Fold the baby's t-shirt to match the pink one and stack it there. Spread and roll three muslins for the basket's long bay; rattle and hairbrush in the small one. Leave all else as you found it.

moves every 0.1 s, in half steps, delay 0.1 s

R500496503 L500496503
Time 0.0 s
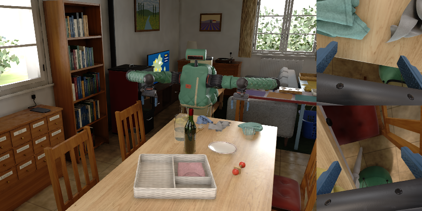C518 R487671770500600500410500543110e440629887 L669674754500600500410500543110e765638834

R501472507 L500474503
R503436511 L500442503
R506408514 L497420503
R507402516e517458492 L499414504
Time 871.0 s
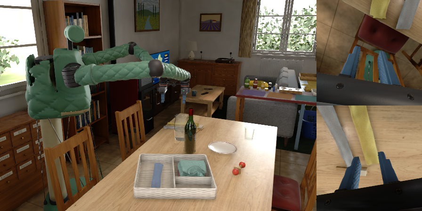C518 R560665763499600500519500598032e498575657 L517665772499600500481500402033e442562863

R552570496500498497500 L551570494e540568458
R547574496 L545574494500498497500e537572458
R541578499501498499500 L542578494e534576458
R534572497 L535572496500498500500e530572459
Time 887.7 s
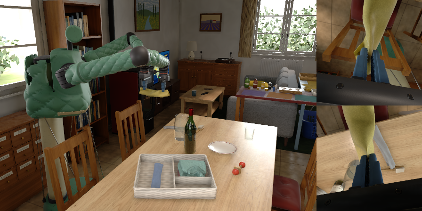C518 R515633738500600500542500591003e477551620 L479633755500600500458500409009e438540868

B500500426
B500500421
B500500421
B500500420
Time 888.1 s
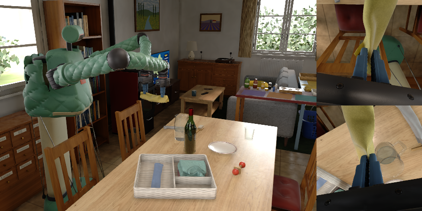C518 R514633699500600500560500580003e451551592 L481633723500600500440500420008e465540842

B500500424
B500500427
B500500433
B500499439
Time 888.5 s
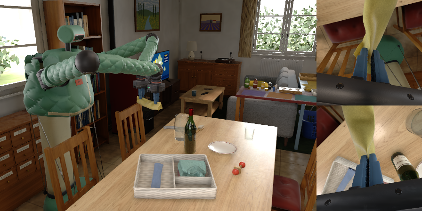C518 R503633658500600500577500564003e417551568 L477633688500600501423501436008e488540808

B500499449
B500500460
B500500471
B500500483
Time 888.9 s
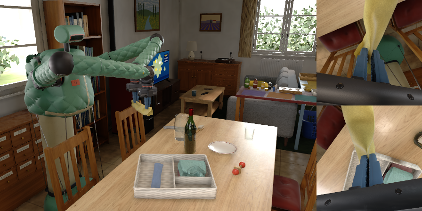C518 R489633630500600500586500550003e391551557 L468633664500600501414501450008e499540783

hold
hold
hold
hold
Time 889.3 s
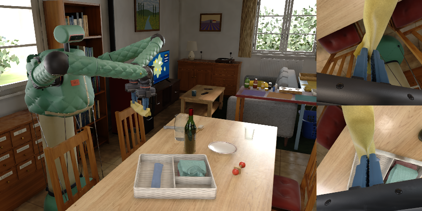C518 R487633627500600500587500548003e386551555 L467633662500600500413500451008e501540778

hold
B500500500
R497498500 L497498500
R496498493 L500500494
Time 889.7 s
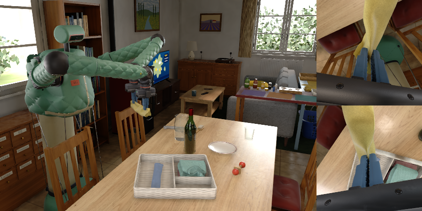C518 R487633627500600500588500548003e386551555 L467633662500600500413500451008e501540777

R496500482500502500500 L501502484500504500500
R494504466500506500500 L503504472500508500500
R494510452500510500500 L506508458500510500500
R493514434500514500500e479518482 L510512442499512499500
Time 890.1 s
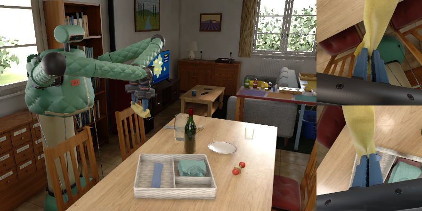C518 R486634622500600500589500546003e384552553 L468634657500600500411500455008e501541774

R493518422500518500500e473518479 L511518432499516499500
R493520419499518499500e476526479 L516522428500518500500
R496524417499518499500e476530479 L518526425499518501500
R499528419500516500500e483530483 L521528428497516500500
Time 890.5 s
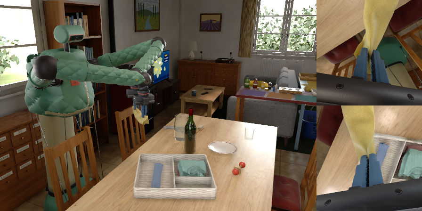C518 R485638607500600500593500536003e376555548 L471638645500600501407500464008e502545761

R500528421500516500500e489530486 L524528428499516499500
R504528425500516500500e494532489 L527528431499516499500
R509530429499514499500e501530493 L527530436499514499500
R511534432499514499500e507532496 L528534438499514499500
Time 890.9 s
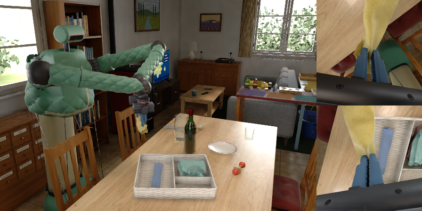C518 R486646587500600501597500523003e371560544 L477646627500600500403500477008e502551746

R513532436499512499500e513532499 L530534439499512499500
R516536436500512500500e517534500 L533536439499512499500
R517538438500512500500 L534538441499510499500
R520542438497512500500 L534542441499510499500
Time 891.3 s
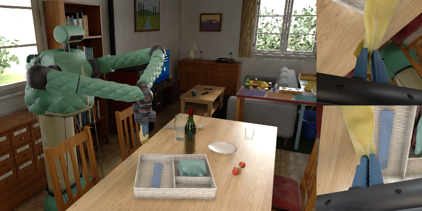C518 R489654573500600501599500514003e370564542 L484654613500600500401500486008e502559734

R520544441497510500500 L535546442500510500500e489560435
R523546443500510500500 L537546443499510501500e484558428
R524548442500510500500 L538548442499510499500
R527548445499510499500 L538550445499510499500
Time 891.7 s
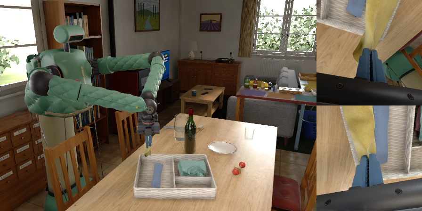C518 R494665559499600501600501506003e372571542 L492664599499600501400499494002e499568722

R528552446499508499500e549544518 L541554448499508499500
R531552452499506499500 L541552453499506499500
R531546458499506499500 L537548458499506499500
R524538467499506499500 L531540469499506499500
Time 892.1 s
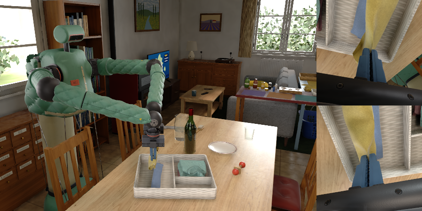C518 R501677547500600501600500501003e379578544 L500676588499600501400499500002e496580710

R518528476 L524530476e476548456
R511518486 L517518486e479534462
R507508493 L507508493
L504500499
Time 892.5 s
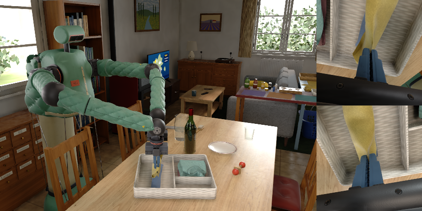C518 R504683542500600500600500498003e383584546 L505683582500600500400500502002e493586704

hold
R499498504
hold
hold
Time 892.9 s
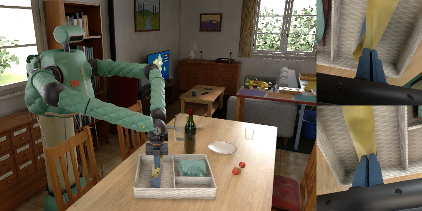C518 R505683542500600500600500498003e383585547 L506683582500600500400500502002e492587703

hold
R499506501500502508500 L497506503500502508500
R500516503500502517500e562526537 L497518503500502517500
R503522503500500523500 L501526504499500521500
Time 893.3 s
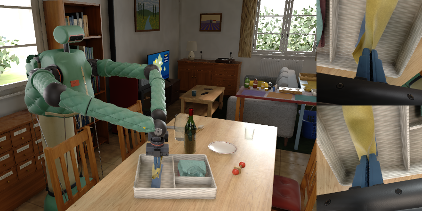C518 R505685542496600500600504498003e385585547 L505684582496600500400496503002e492588703

R503520503499500521500 L503524503499500521500
R499522501500500520500 L500522503500500520500
R497520500500500520500 L496520501501500521500
R497518500499500521500 L497520500501500521500
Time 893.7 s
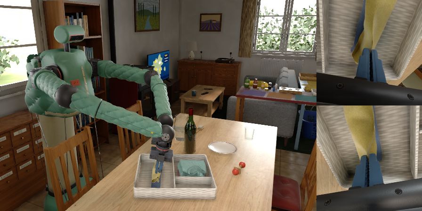C518 R505690542480598501598520498003e395589554 L506690582480598500402480502002e492598702

R500520503500500520500 L500522503500500520500
R503520503500500514500 L503520503500500514500
R504518504500500508500 L506520503499498507500
R503518503499500507500 L506518503499500504500
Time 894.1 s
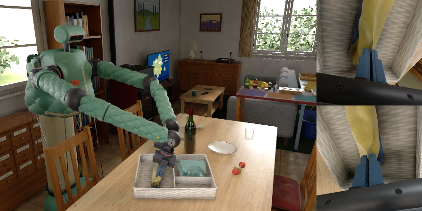C518 R506695541469595501595531498003e404595561 L506695582468595501405468502002e490607700

R504516501 L506516506500500503500
R513512501499500496500 L511514503500500497500
R518510501499500490500 L518512501500500492500
R521510501499500490500 L523508503500500489500
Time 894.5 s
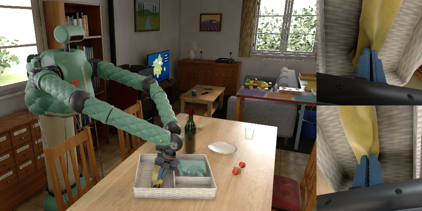C518 R508699541468595501595532498003e408599564 L509700582468595501405468502002e488610699

R523508503499500487500e531532534 L523508503500500486500e476510467
R523508503499500484500 L523508503500500483500e476504470
R518506501500500480500 L520508503500500480500
R518508501499500479500 L520508503499500479500
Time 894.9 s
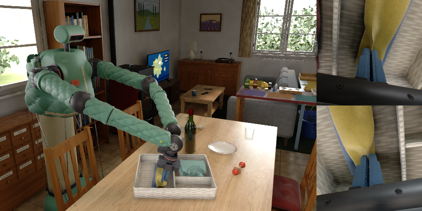C518 R513702541478598501598522498003e408600565 L514702581478598501402478502002e488609697

R518508501499500479500 L518508501499500479500
R516506504500500477500 L517506503499500479500
R513506501500500477500 L514506503499500479500
R511504500499500479500 L513504504500500477500
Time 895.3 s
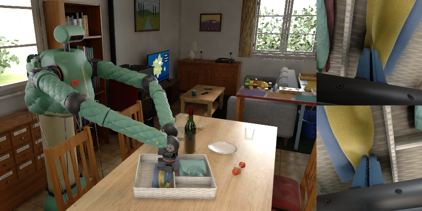C518 R517705541494600500600506498003e403601561 L518705581494600500400494502002e488606697

R510504504500500480500 L508506503500500480500
R506500503499500487500 L506502503499500487500
hold
L501496504
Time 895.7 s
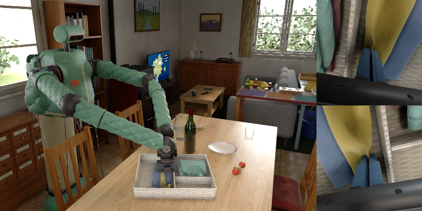C518 R519706541505600500600495498003e399601557 L520706581505600500400505502002e488603697

R497496503501500499500
R497496503
hold
hold
